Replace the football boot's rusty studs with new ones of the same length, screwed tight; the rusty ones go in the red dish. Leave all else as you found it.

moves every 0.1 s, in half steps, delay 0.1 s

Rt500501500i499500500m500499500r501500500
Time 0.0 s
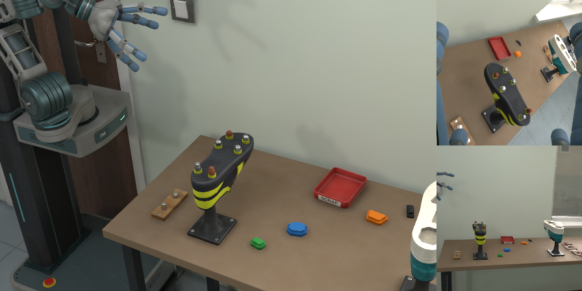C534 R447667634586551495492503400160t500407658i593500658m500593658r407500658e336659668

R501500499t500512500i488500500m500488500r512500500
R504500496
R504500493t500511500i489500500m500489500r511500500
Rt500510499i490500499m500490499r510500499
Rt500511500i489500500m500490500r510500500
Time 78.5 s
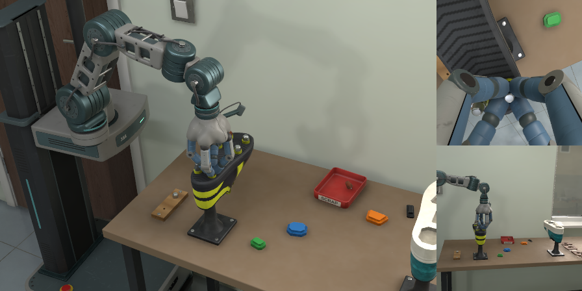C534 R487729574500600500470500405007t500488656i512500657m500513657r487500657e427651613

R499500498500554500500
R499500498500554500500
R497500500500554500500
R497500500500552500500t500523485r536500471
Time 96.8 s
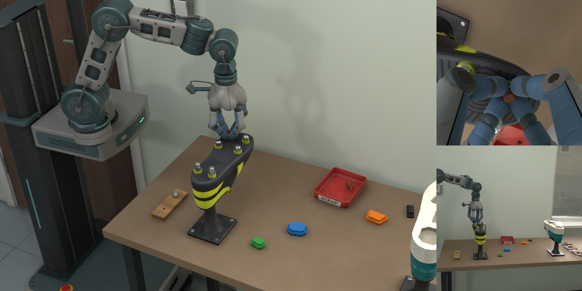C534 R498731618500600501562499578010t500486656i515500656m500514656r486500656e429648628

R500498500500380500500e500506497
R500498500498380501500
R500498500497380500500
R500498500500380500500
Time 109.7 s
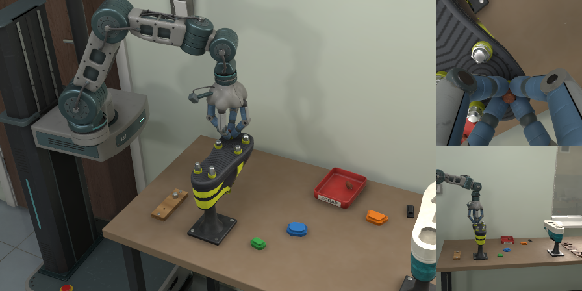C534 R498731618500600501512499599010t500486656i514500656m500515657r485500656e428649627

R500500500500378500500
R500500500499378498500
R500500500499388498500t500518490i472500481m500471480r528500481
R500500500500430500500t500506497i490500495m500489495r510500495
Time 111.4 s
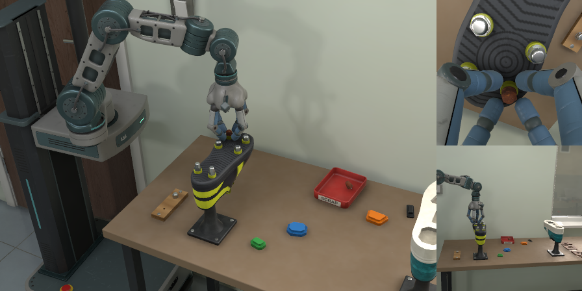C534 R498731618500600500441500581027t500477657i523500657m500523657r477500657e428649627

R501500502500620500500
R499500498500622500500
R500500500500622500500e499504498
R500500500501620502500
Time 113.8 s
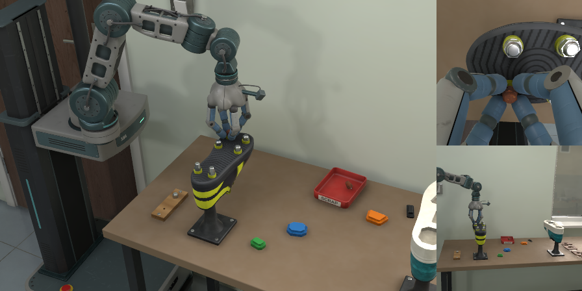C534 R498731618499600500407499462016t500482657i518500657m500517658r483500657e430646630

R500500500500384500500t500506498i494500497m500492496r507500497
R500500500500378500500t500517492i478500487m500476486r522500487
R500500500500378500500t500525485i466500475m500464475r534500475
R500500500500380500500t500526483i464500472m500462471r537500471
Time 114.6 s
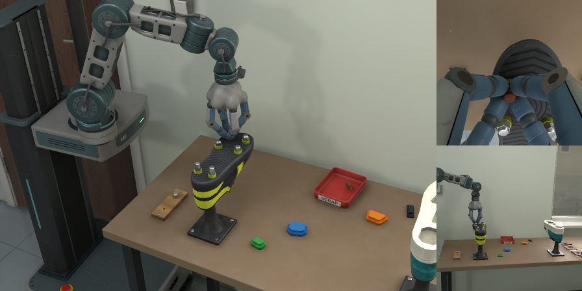C534 R498731618500600499554499416010t500485656i515500656m500514657r486500656e429647629

R500500500500380500500
R500498500500380500500
R500498500500378500500
R500496500500378500500
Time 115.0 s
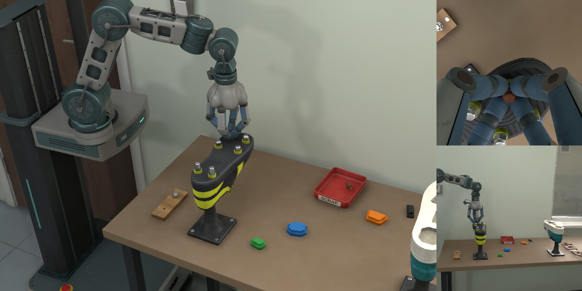C534 R498731618501600500597499478010t500485656i515500656m500514657r486500656e428648628

R500496500500380500500
R500496500500380500500
R500494500498380501500
R500494500498380501500e499508498
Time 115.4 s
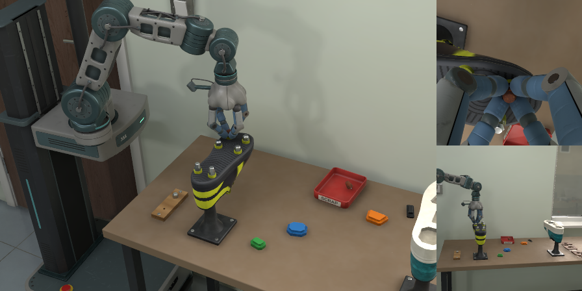C534 R498731618500600501571499571010t500485656i515500656m500514657r486500656e429648628

R500496500500380500500
R497494500502378499500
R499494498500378500500t500524484m500463471r534500475
R499496498499380498500
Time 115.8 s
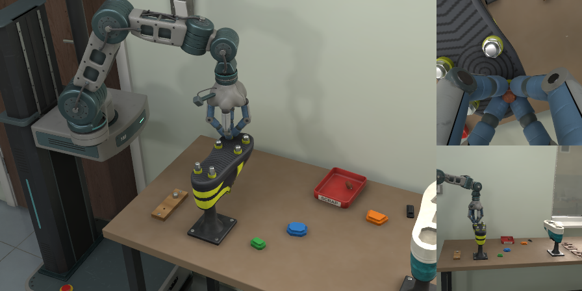C534 R498731618500600501489499599010t500485656i515500656m500514657r486500656e429649627

R500496500499380498500
R500496500500388500500
R500500500500428500500
hold
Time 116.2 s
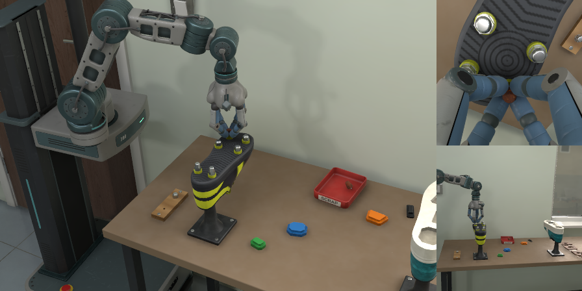C534 R498730618500600500419499559010t500485656i515500656m500514657r486500656e428649627

R498500501500496500500
hold
hold
R500494500
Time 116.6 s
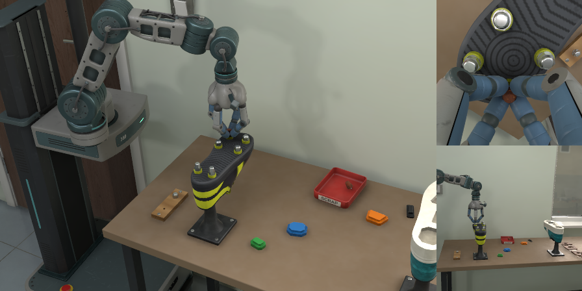C534 R498730618500600500416499555010t500485656i515500656m500514657r486500656e428649627

R500484500
R502464499499500498500
R508450501498502494500m500462470
R544460505497506476500
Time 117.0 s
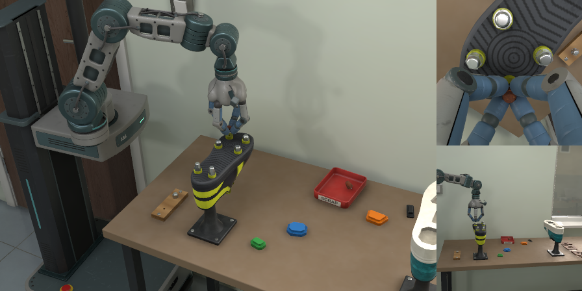C534 R498726618500600500416500555010t500485656i515500656m500514657r486500656e428648628

R582484509496508456500
R604506507494510441500e483506504
R612520506496512437500
R612530506499512440500
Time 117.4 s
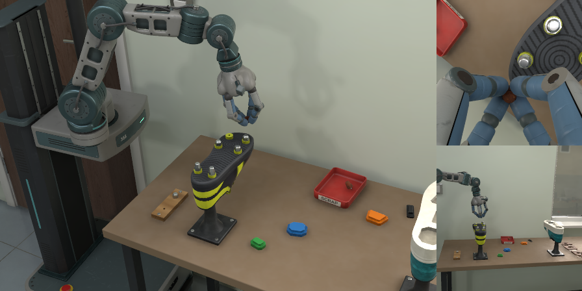C534 R517722619533594496425529560010t500485656i515500656m500514657r486500656e425649629

R612538504500510445500
R609548501500510455500
R604556495503510463500
R603566493505510472500i466501475r533501476
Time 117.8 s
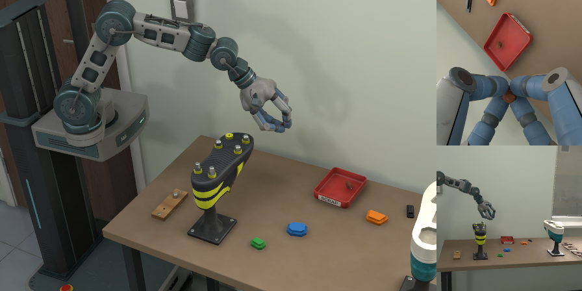C534 R541730619563577492444552565010t500485656i515500656m500514657r486500656e435655629

R594574490508510482500
R589582486509510492500e587570493
R583588483508510501500e590576494
R572588482508508509500e587574493
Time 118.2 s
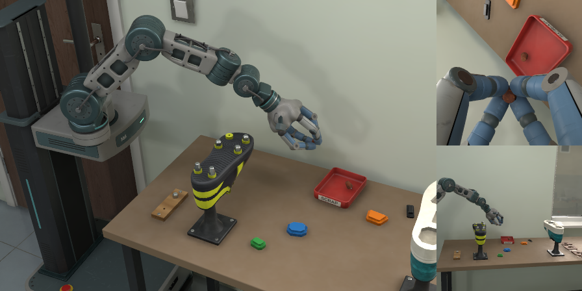C534 R561746617569572491454553572010t500485656i515500656m500514657r486500656e455669628

R561582482507508515500e583572495
R545566485506506513500
R531546489505504509500
R516524494
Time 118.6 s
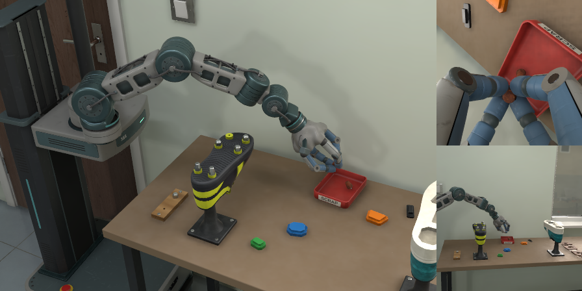C534 R572761614562578492453545576010t500485656i515500656m500514657r486500656e466680627

hold
Ri466501475m500461469r533501476
hold
R502502499501500502500
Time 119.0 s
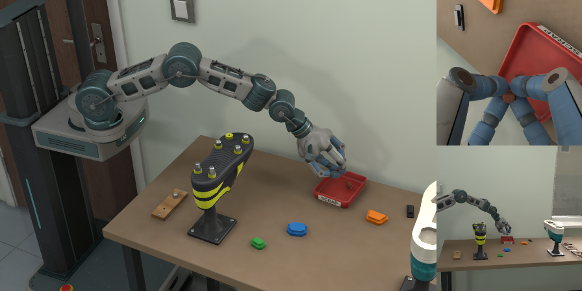C534 R574764613561579492453544577010t500485656i515500656m500514657r486500656e469682627

R512516495501500510500
R525532492503500519500
R526546496503500519500
R517548496502500514500
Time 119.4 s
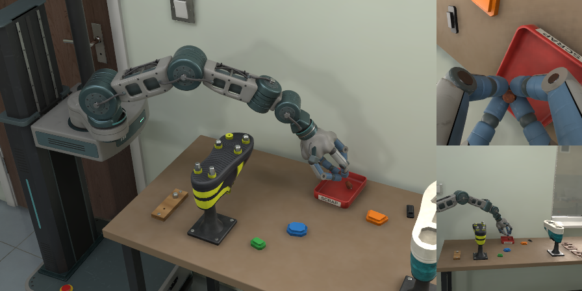C534 R578769612554584494450538578010t500485656i515500656m500514657r486500656e477689627

R507542496
R503534497500500503500t500518489i473501483m500469478r526501483
R500520500t500506497i490500495m500489494r509500495
Rt500499500i501500500m500501500r499500500
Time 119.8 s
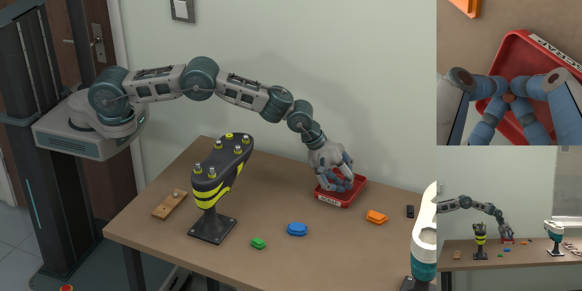C534 R579777611549587494448535578011t500485656i515500656m500514657r486500656e481695628

R500500500t500497500i503500500m500503500r497500500
Rt500496500i504500500m500504500r496500500
hold
hold
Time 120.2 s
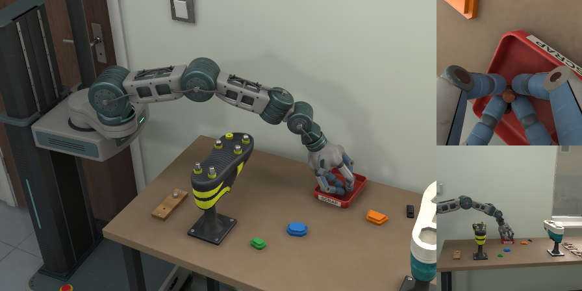C534 R579777611549587494448535578018t500481656i519500657m500518657r482500656e481695628

Rt500498500i502500500m500504500r497500500
Rt500498501i503500501r497500501
Rt500498501r497500501
hold
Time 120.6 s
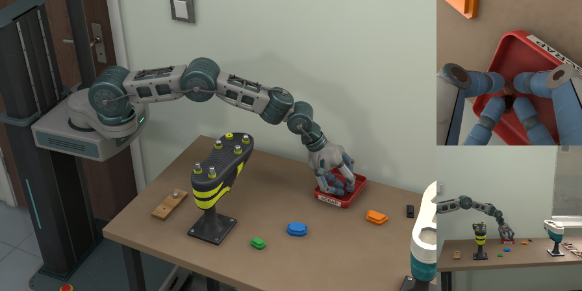C534 R579777612549587494448535578024t500479657i521500657m500522657r479500657e481695628

Rt500499500r498500500
Ri501500500
R500496500r499500500
R497474500
R492448499499502498500
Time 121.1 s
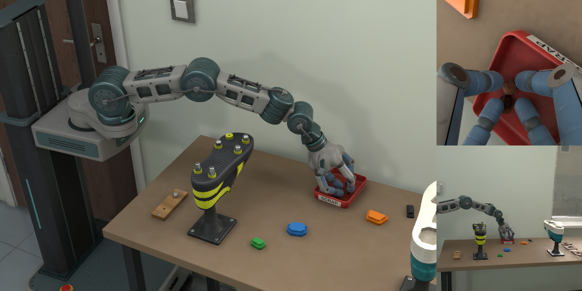C534 R579777611549587494448535578026t500477657i523500657m500522657r477500657e481695628

R475424498499504493500
R456410498499504487500
R436406497500506484500t500504498i493500497m500494497r507500497
R425408499500506482500t500502500i498500500m500499500r502500500e398418493
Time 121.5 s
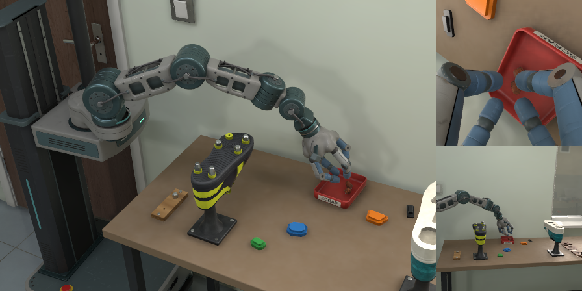C534 R572760611555583492453539579026t500477657i523500657m500522657r477500657e467677627

R422412499500506482500t500505498i491500496m500492497r509500497e393426495
R419412496500506482500t500510495i484500491m500484492r516500492
R421412497500506482500t500498501i502500501m500503501r498500501
R419414499501506480500t500501500i498500500m500499500r502500500
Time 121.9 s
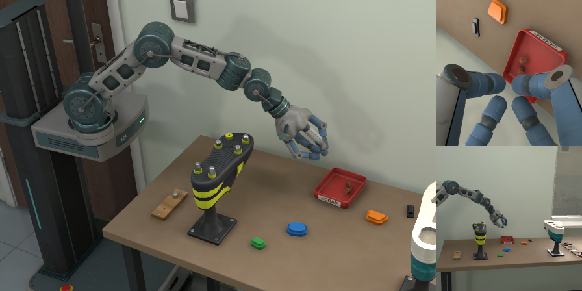C534 R558743611565575489462545581013t500483655i514500654m500515654r486500654e450665626

R413420501503506485500t500494504i510500505m500509505r490500505
R408428503502506487500r494500503
R402440509505506490500
R394452512506506495500
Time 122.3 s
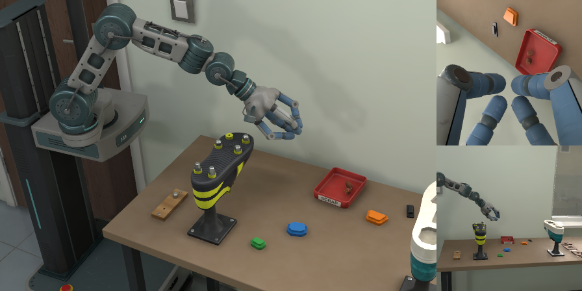C534 R537723611574566486473549583021t500480657i519500657m500520657r481500657e420649628

R390468516507506499500
R387482519507506505500
R386498522508506509500
R386512525509504513500
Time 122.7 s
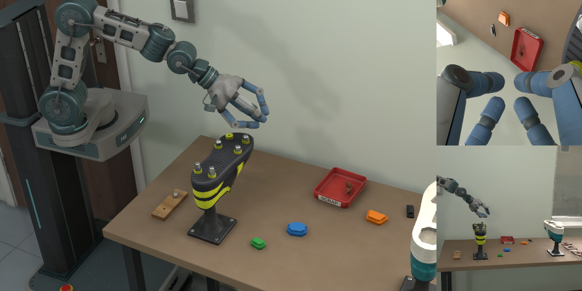C534 R516717614574565485477546586022t500479658i521500657m500521657r480500657e402644630

R389526525510504518500
R393536524511506522500
R399548518512506529500
R405560513513506534500e472500511
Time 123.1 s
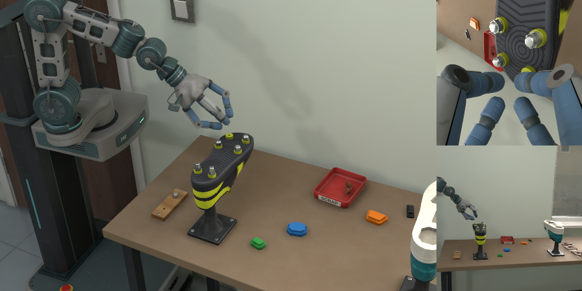C534 R488723620564575488476536590022t500479658i521500657m500521658r479500657e381641633

R414574508513508539500
R425586505514508544500
R441596496514508546500
R450602491512508548500
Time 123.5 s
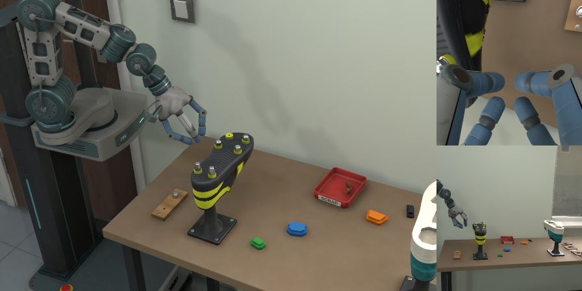C534 R472737621544590492473522594022t500479658i521500657m500521658r479500657e382642634

R460600487509506547500
R473594487510506545500
R483574486508506533500
R488550489504504523500
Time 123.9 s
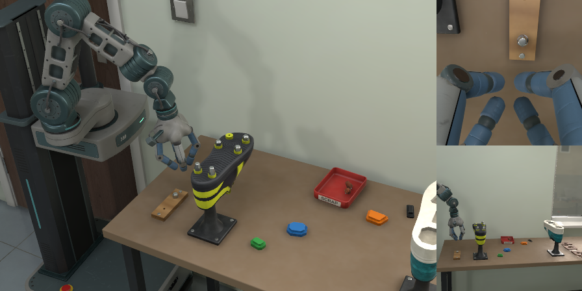C534 R462759619511599498474504596022t500479658i521500657m500521658r479500657e402645629

R493524495502502511500
hold
hold
hold
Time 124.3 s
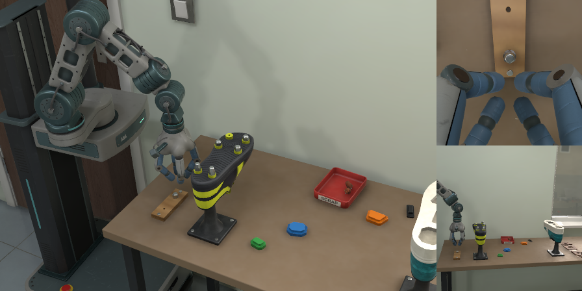C534 R460766618500600501476499597022t500479658i521500657m500521658r479500657e411649627

R490512485
R481524472
R481534472e505516488
R489540481e514522488
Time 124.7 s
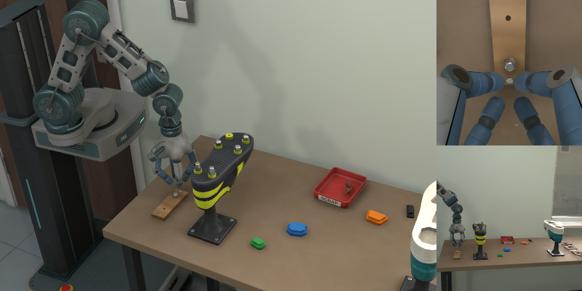C534 R458768615500600501476500597022t500479658i521500657m500521658r479500657e411649625

R495540491
R499532496
R500518500
R498506501
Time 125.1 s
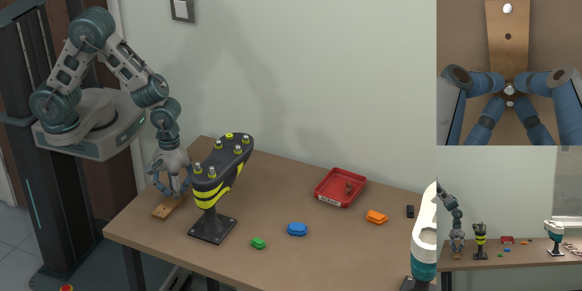C534 R456777612500600501475499597022t500479658i521500657m500521658r479500657e415654623

hold
hold
hold
R500502500
R500506500
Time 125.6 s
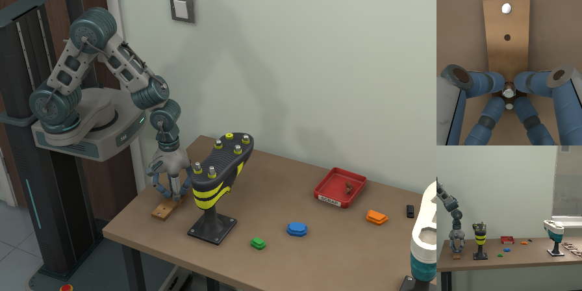C534 R456777612500600500476500597022t500479658i521500657m500521658r479500657e415654623

R500508500
R500508500
R500500500t500499500
hold
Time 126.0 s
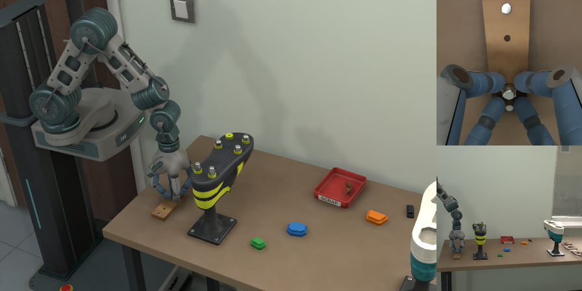C534 R456778612500600500476500597022t500480657i521500657m500521657r479500657e416654623

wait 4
R500504500
R500506500t500505500i496500500m500495500r505500500
R500508500
Ri496500500
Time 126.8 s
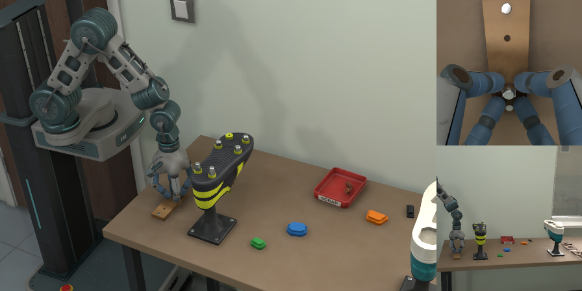C534 R456778612501600500476500597017t500482657i519500657m500518657r482500657e416654623

Rt500505500i496500500m500495500r505500500
Rt500505500i496500500m500495500r505500500
Rt500501499i499500499m500498499r502500499
Rt500503498i495500497m500494497r506500497
Rt500504497i493500496m500493496r507500496
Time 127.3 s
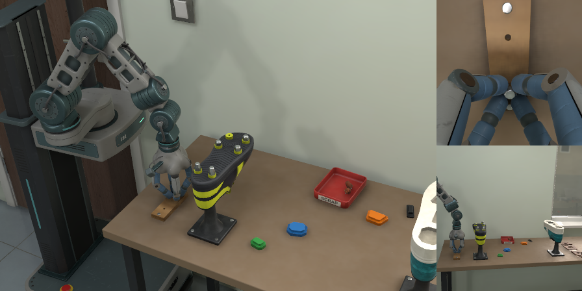C534 R456778612501600500475500597013t500484658i517500658m500516658r484500658e416654623

Rt500504498
Ri494500497
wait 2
R499498498
R499486498
R501464502498498501500
R502444506498496501500
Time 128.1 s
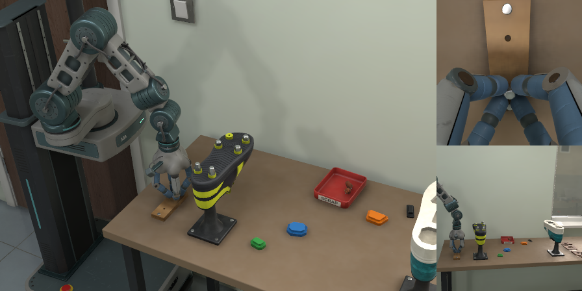C534 R456776612500600500475500597012t500485657i516500657m500516657r485500657e414652624

R510424512500486500500
R521408519501476502500
R534400524501468502500
R542400524500464500500
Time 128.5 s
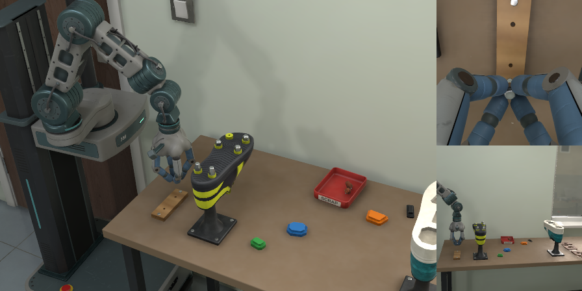C534 R459758615500600500463500593012t500485657i516500657m500516657r485500657e405646627

R552402521500462500500
R561406516501460502500
R573414511501460502500
R580422507500460500500
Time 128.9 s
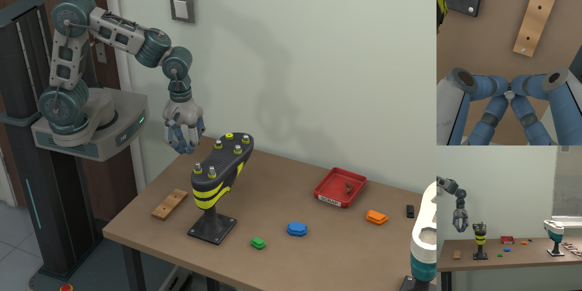C534 R471738619500600500439500579012t500485657i516500657m500516657r485500657e406644629

R588430501498460501500
R594442495498462501500
R591466492500466500500
R579488490500474500500e573528492
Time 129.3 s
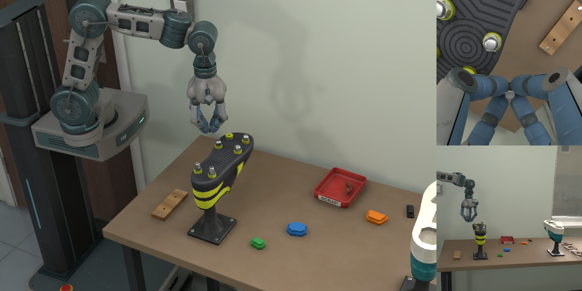C534 R487725619500600500421500561012t500485657i516500657m500516657r485500657e417646628

R547514493500484500500
R517532498
R502526499
R499512498
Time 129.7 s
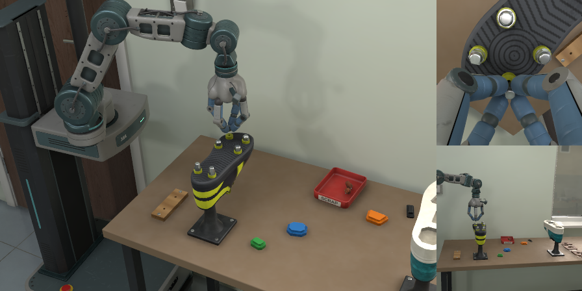C534 R498727618499600500414499550012t500485657i516500657m500516657r485500657e428650627

hold
hold
hold
R501502502
hold
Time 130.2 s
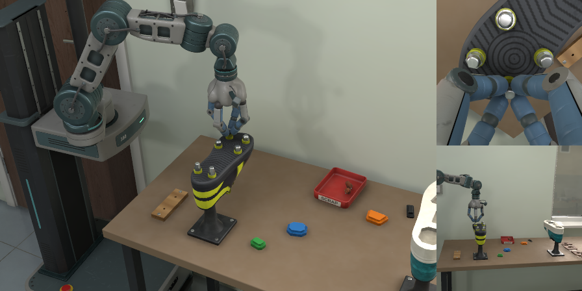C534 R498728618500600500414500551012t500485657i516500657m500516657r485500657e428650627

R501504502
R500506500
R500508500
R500510500
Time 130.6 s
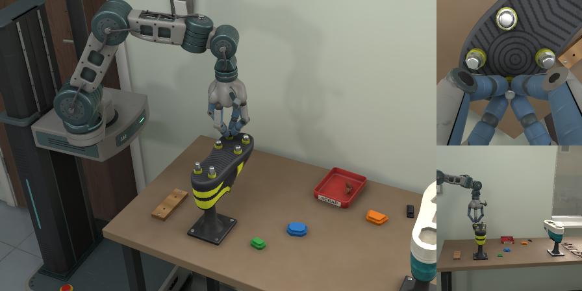C534 R498729618500600500414500551012t500485657i516500657m500516657r485500657e428650627

R500500500
hold
hold
hold
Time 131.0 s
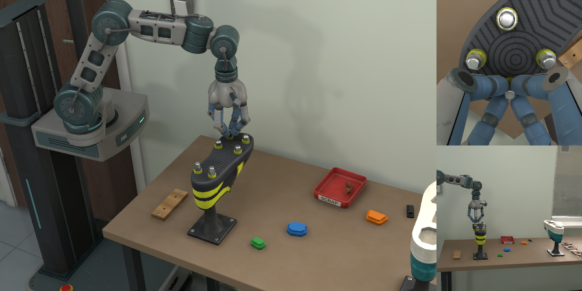C534 R498729618500600500414500551012t500485657i516500657m500516657r485500657e428650627

hold
hold
R500500500500508500500
R500502500500548500500
R499502498500590500500
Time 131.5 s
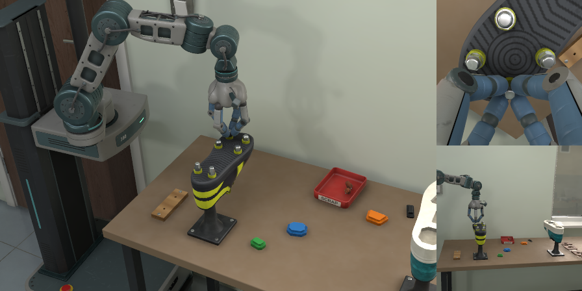C534 R498729618500600500417500556012t500485657i516500657m500516657r485500657e428650627

R499502498500610500500
R500502500500614500500
R500502500500616500500i495500498
R499502498500616500500
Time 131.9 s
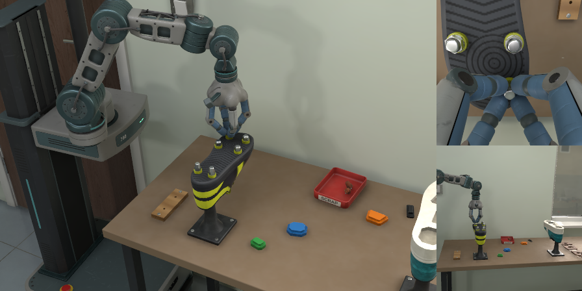C534 R498729618500600500483500599012t500485657i516500657m500516657r485500657e428649627

R500502500500616500500e499506498
R500502500501616502500
R499502498500616500500
R500502500500614500500
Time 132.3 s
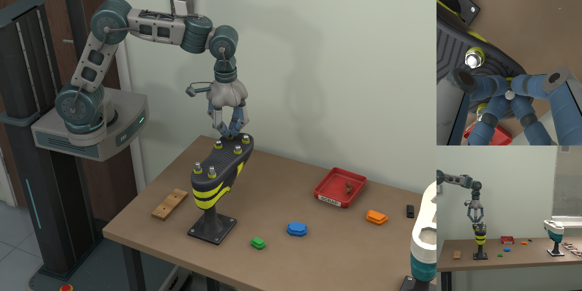C534 R498729618500600500572500570012t500485657i516500657m500516657r485500657e428649627

R500502500500616500500
R500502500502616499500
R500502500500616500500
R500502500500614500500
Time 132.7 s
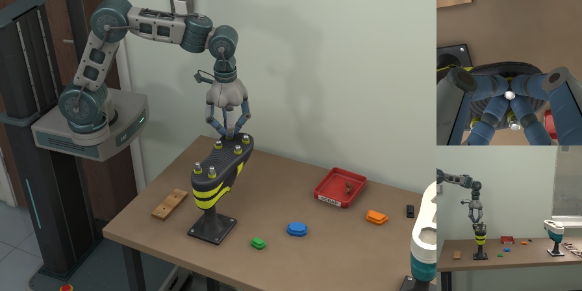C534 R498729618501600500600499502012t500485657i516500657m500516657r485500657e428648628

R500502500500614500500
R500502500502616499500
R500502500502616499500
R500502500500616500500e499504498
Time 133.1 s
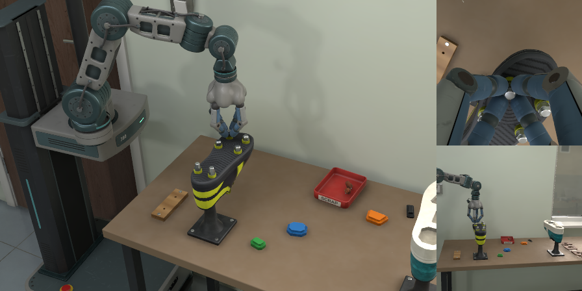C534 R498729618500600500559499419012t500485657i516500657m500516657r485500657e428647628

R500502500500616500500
R500502500500614500500
R500502500500614500500
R500502500500616500500
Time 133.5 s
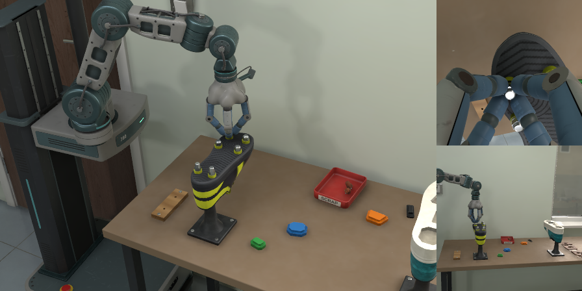C534 R498729618500600499478499402012t500485657i516500657m500516657r485500657e428647629

R500502500502616499500
R500502500500616500500
R502502499500616500500
R500500500500608500500
